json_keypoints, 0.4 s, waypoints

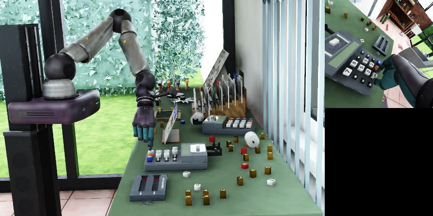R 405 -48 67, 0 0 -100, 20 -98 0, 9, tips 15 29 125, 15 64 125, 6 44 75, -10 40 66, -21 39 60. Base. Camera 829 -1436 501, -25 95 -21, 97 25 -5
{"arm": {"points": [405.3, -48.8, 187.2, 402.5, -33.8, 67.2, 408.3, -62.7, 67.1], "thumb": [15.3, 29.4, 124.6], "index": [15.1, 64.1, 125.3], "middle": [5.9, 43.6, 74.6], "ring": [-9.8, 40.5, 66.0], "little": [-21.1, 38.8, 59.6]}, "base": [0.0, 0.0, 0.000]}

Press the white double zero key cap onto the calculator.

{"arm": {"points": [405.3, -51.9, 186.6, 402.5, -38.0, 66.6, 408.2, -65.3, 66.5], "thumb": [15.4, 32.5, 124.6], "index": [15.4, 61.6, 125.3], "middle": [5.8, 42.8, 74.0], "ring": [-9.9, 40.4, 65.5], "little": [-20.7, 38.8, 59.6]}, "base": [0.0, 0.1, 0.000]}
